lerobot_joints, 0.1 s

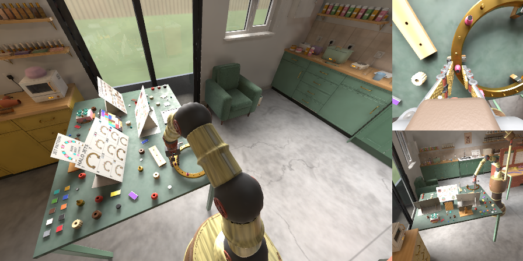R joints -7 25 35 87 0 32 20, 606 72 69, 2 0 -100, -22 -98 0, 23. Torso joints 277. Base. Camera 53 160 950, 64 -29 -72, -41 -91 0
{"j1.pos": -7.1, "j2.pos": 24.6, "j3.pos": 34.6, "j4.pos": 87.2, "j5.pos": -0.1, "j6.pos": 32.5, "j7.pos": 19.7, "grip.pos": 18, "t1.pos": 277.0, "forward.pos": 0.0, "left.pos": 0.0, "turn_left.pos": 0.0}

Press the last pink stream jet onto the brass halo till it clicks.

{"j1.pos": -7.1, "j2.pos": 25.0, "j3.pos": 34.5, "j4.pos": 87.0, "j5.pos": 0.1, "j6.pos": 32.6, "j7.pos": 19.6, "grip.pos": 21, "t1.pos": 276.9, "forward.pos": -0.2, "left.pos": 0.0, "turn_left.pos": 0.0}
